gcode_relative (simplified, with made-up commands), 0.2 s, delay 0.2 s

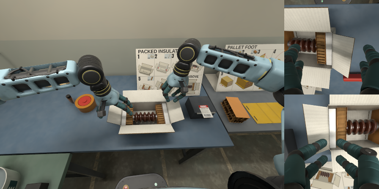R 443 -178 997, -10 11 -99, 8 99 10, 15, tips 19 -16 131, 19 16 130, -19 16 130, -19 -16 131. L 397 79 992, -1 -14 -99, 7 99 -14, 112, tips 18 66 131, 19 -66 131, -19 -66 131, -19 66 131. Base. Head -6 50. Camera 131 -8 1408, 64 -7 -77, -10 -99 0

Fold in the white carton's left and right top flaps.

T1 G91 G1 X-0.8 Y-16.8 Z-14.6 A6.6 B-2.2 C-0.4 S10.0
T1 M100 (index) 0.0 -1.2 0.1
T1 M100 (middle) 0.0 -0.9 0.2
T1 M100 (ring) 0.0 1.5 0.1
